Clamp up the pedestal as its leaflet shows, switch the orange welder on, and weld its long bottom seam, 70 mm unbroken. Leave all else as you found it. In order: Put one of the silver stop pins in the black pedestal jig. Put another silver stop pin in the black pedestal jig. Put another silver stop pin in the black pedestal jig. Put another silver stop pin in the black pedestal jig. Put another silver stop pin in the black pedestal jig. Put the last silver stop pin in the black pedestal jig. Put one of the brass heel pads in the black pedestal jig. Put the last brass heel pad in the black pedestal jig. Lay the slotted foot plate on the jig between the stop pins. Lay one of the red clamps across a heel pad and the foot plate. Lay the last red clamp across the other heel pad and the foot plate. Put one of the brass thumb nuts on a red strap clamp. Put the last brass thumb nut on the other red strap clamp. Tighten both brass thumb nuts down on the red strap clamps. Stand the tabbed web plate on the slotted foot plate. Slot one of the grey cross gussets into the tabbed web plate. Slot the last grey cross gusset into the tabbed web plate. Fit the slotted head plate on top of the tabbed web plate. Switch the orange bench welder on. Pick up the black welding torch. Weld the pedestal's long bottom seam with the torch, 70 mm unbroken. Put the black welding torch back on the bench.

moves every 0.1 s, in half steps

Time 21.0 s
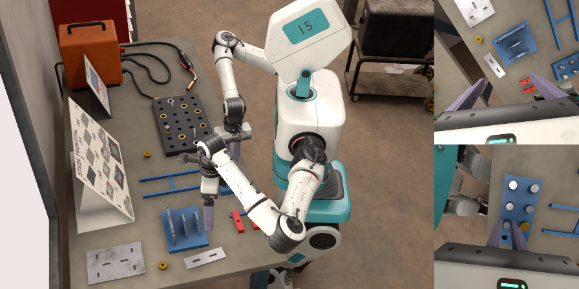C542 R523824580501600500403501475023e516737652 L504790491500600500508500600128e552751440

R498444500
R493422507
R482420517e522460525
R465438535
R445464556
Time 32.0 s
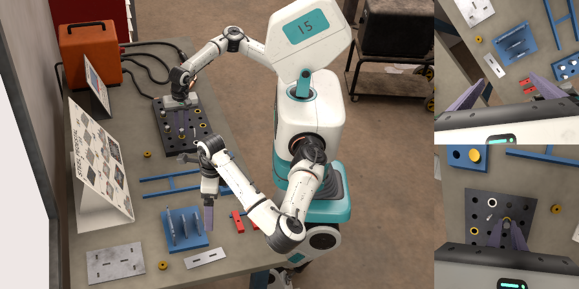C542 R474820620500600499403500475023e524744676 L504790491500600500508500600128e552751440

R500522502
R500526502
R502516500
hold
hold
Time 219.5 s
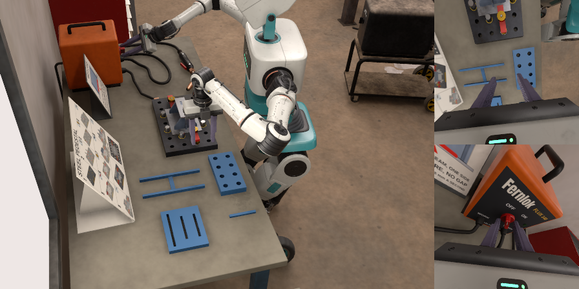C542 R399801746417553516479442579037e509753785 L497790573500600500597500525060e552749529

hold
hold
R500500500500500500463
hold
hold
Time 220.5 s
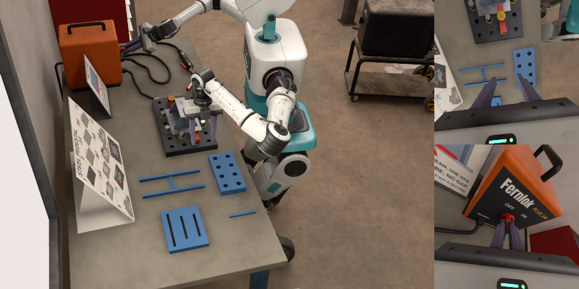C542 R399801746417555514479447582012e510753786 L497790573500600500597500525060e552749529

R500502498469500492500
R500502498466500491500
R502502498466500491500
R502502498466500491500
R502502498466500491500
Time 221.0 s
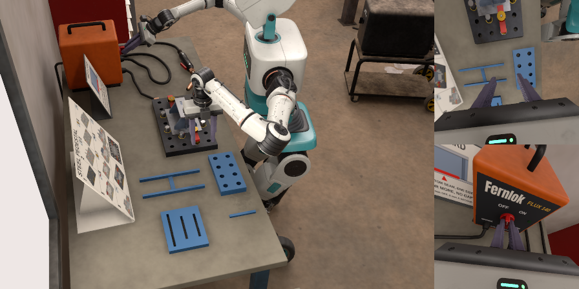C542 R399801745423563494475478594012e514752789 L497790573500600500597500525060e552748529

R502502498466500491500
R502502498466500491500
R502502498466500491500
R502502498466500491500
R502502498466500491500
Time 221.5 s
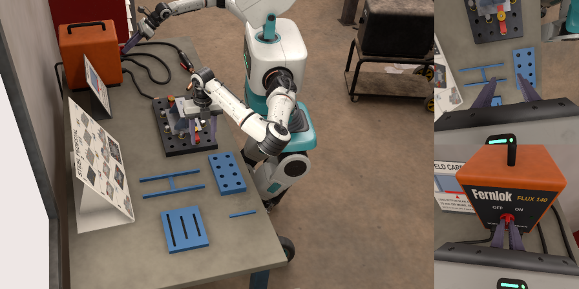C542 R399801745428564472475513596012e517754791 L497790573500600500597500525060e552748529

R502502498469500492500
R502502498469502492500
R502502498466502491500
R502502498466500491500
R502502498466500491500
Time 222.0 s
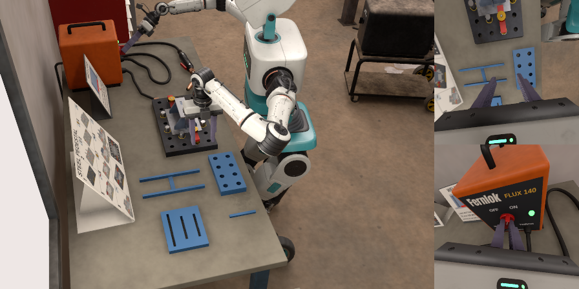C542 R399801745433557452477546586012e518759792 L497790573500600500597500525060e552748529

R502502498468500490500
R500502498475500493500
hold
R500502500
hold
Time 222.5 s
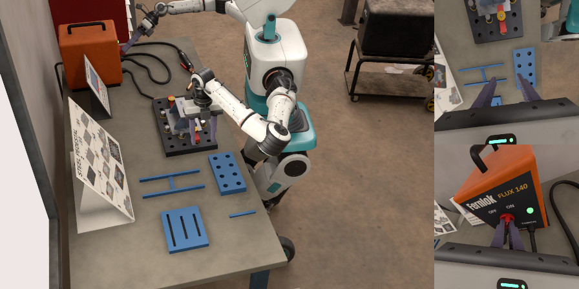C542 R399801744435553445479557579012e517762791 L497790573500600500597500525060e552748529

hold
R500502500496500499528
hold
hold
hold
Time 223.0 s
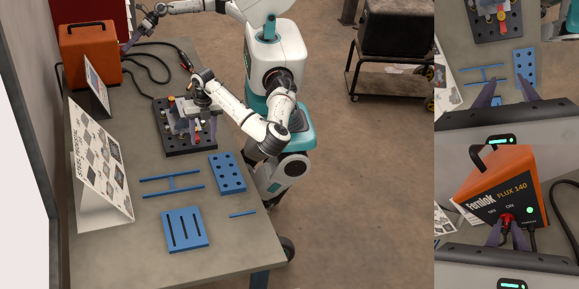C542 R399801745435552445480558579037e517762791 L497790573500600500597500525060e552748529

R500500498498500500500
hold
R514490510
R533472532
R547456544
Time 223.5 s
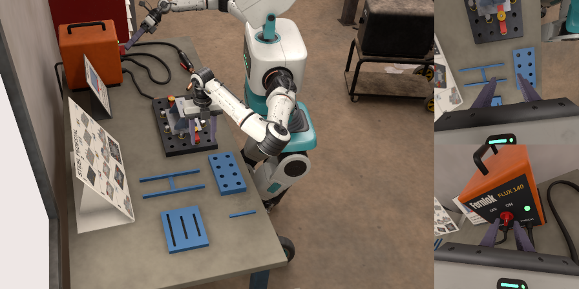C542 R404797749435552445480558579040e521761793 L497790573500600500597500525060e552748529

R548452542
R550452527
R558456508
R570466492
R582476482
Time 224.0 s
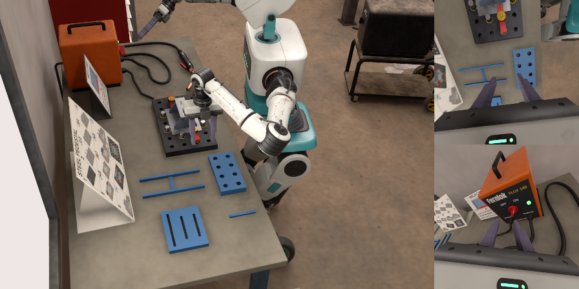C542 R421786752435552445480558579040e537757800 L497790573500600500597500525060e552748529

R592484479
R594488479
R584496482
R568510484e561502505
R547514489e540506500 Le502496500
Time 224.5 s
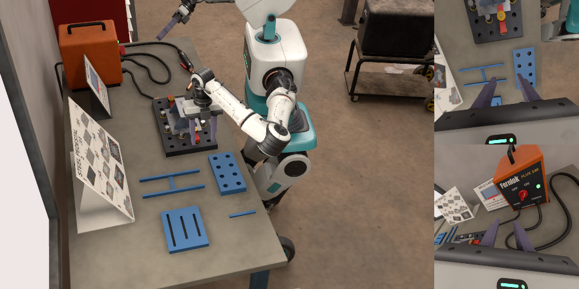C542 R443785747435552445480558579040e558757803 L497790573500600500597500525060e552749529

R520508495
hold
hold
hold
B500500503
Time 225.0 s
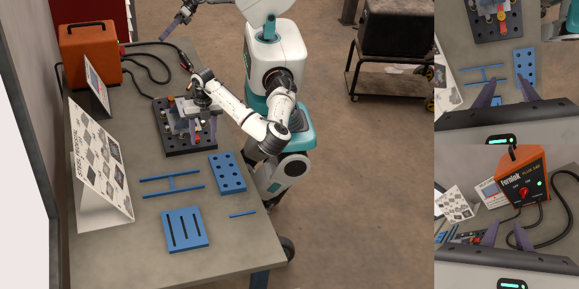C542 R444786746435552444480559578040e560757803 L497790573500600500597500525060e552748529

B500500511
B500500523
R500500498 B500500535
R499500496 B500500546
L502500500 B500500556
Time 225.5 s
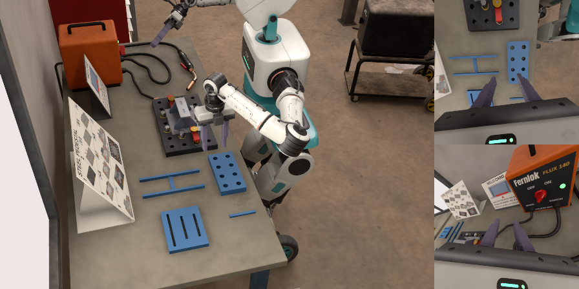C542 R435786729443552437470559575040e546757801 L509790564500600500593500537060e566748528

B500500564
B500500569
R500500498 B500500573
B500500576
B500500576
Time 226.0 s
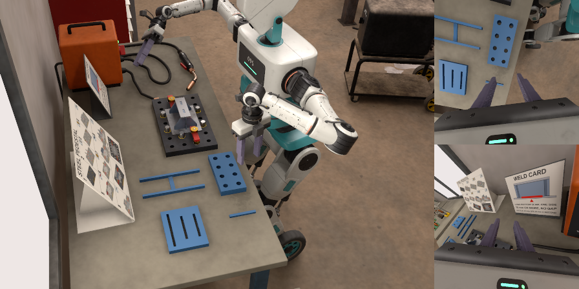C542 R423786688462552423450559564040e511757788 L540790549500600500579500561060e604748530

L502500500 B500500573
B500500569
L500500500 B500500564
B500500556
R500498502 B500500547
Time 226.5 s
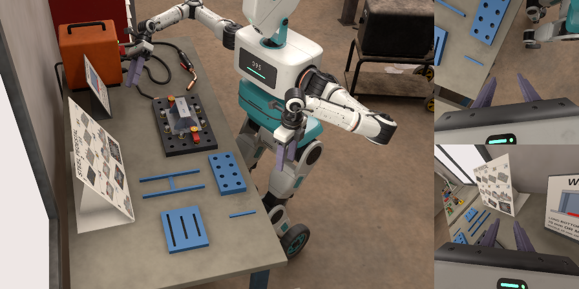C542 R423786650482552417436559550040e482757768 L569790544500600500562500578060e638748542

L498500500 B500500536
R498500502 B500500524
R498500502 B500500512
R499500504 L498500500 B497500500
B488500486
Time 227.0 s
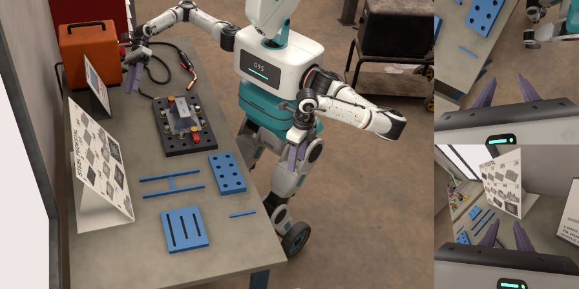C542 R424786643487552416434558547040e475757761 L576790544500600500558500582060e647748548

B475501473
L501498504 B463501461
R503498504 B453502450
R501500504 B446503441
L500498500 B441504435
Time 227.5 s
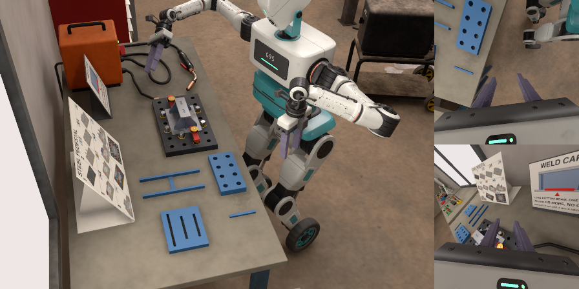C542 R441786687471552419443559558040e508757789 L572790562500600500572500570060e643748551

R502498502 B437504432
L500500500 B436504431
B439504433
B443503438
B449503445
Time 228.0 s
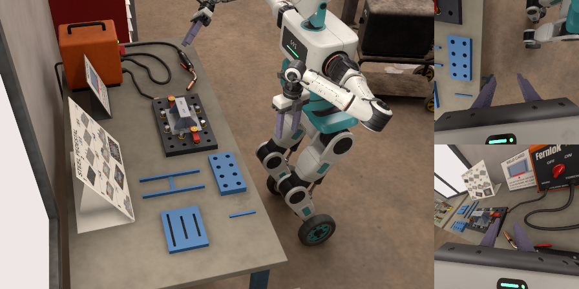C542 R477786740452552429460559570040e569757823 L573790586500600500587500550060e638748558

B458502453
B468501464
R495502497 L500502498 B480500477
R495502497 B492500491
R495502495
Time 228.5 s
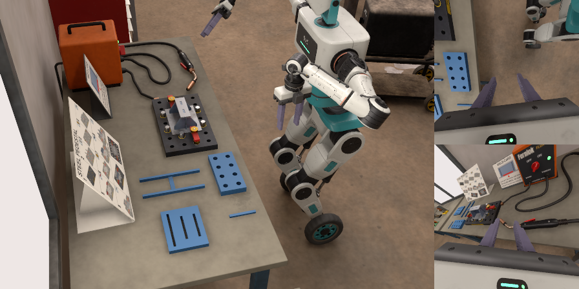C542 R494786757445552434466559574040e599757833 L575790595500600500591500541060e637748562

L497502496
R500500500
hold
hold
hold
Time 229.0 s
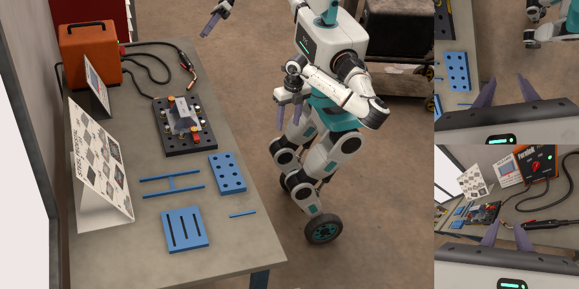C542 R493786757446552434466559574040e598757832 L575790595500600500591500541060e637748561

R490512503519474503516
R479526507536448509500
R473532508542440510500
R475530508542440510500
R475528512542440510500
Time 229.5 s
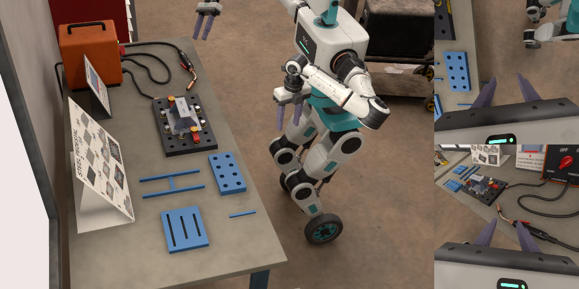C542 R488792759473571435429531563056e579756827 L575790595500600500591500541060e637748561

R474530514544440510500
R474532514544440510500
R472530516544440510500
R470528518544440512500e428476433
R471526520544440512500e436474432
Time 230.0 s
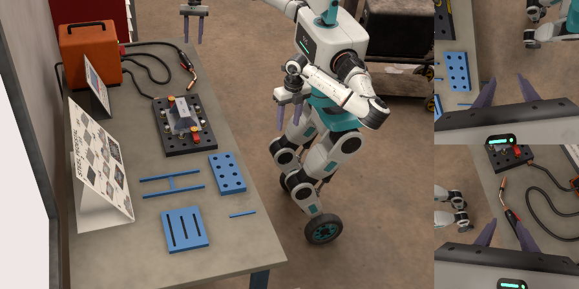C542 R480800763498592460402506519056e555753811 L575790595500600500591500541060e637748561

R473524520544440512500e449478437
R475524520544440512500
R476520519542440512500
R476520517540444511500
R476534514527466506500
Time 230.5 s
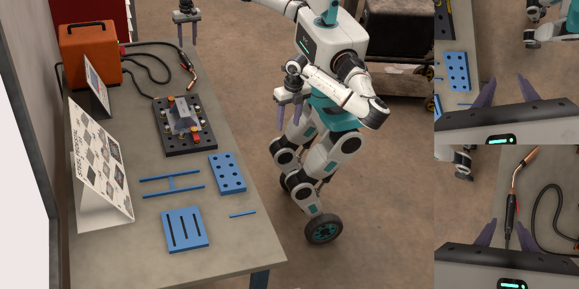C542 R474806768501600498406500466056e544748796 L575790595500600500591500541060e637748561

R475546510510488503500
R485536506
R494512501
R500500498500500502500
R500498500
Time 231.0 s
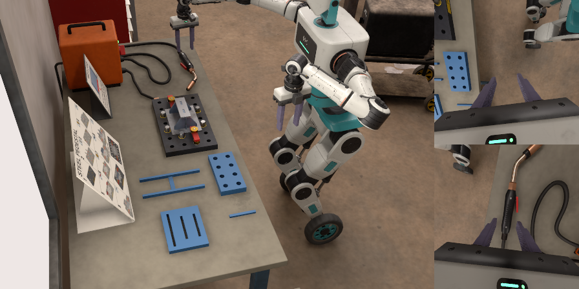C542 R471812769500600500407500464056e542751793 L575790595500600500591500541060e637748561

hold
hold
hold
R500500498
R497500496
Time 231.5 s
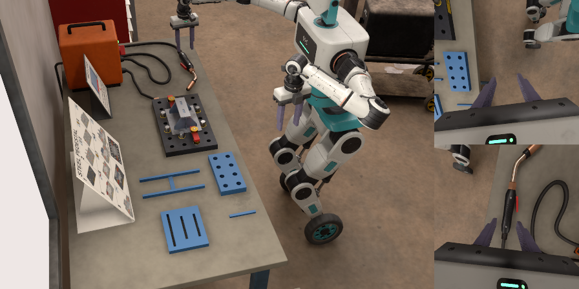C542 R471812769500600500407500464056e542751794 L575790595500600500591500541060e637748561

hold
hold
hold
R500524502
R499548504
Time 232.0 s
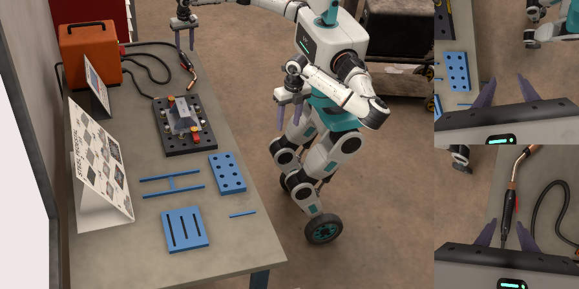C542 R471816769500600500407500464056e542751793 L575790595500600500591500541060e637748561

R499550504
R500542500
R502538500
R500536500
R500536500
